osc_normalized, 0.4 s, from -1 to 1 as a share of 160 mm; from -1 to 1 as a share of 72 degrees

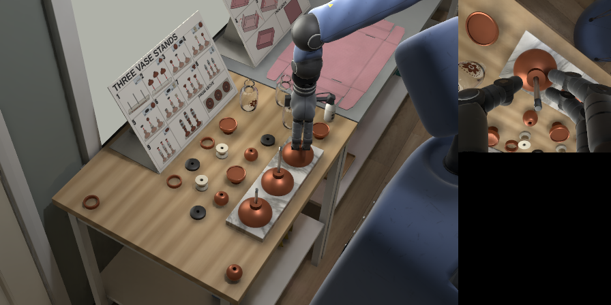R 611 -312 100, -2 0 -100, -74 67 2, 36, tips 0 -30 176, 15 29 178, -15 28 178. Base. Camera -178 660 1399, 50 -45 -74, -66 -75 1

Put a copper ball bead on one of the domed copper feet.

[0.000, -0.001, 0.101, 0.000, 0.000, 0.000, 0.44, 0.000, 0.000, 0.000, 0.000, 0.000, 0.000, 0.000, 0.000, 0.000, 0.000, 0.000, 0.000]
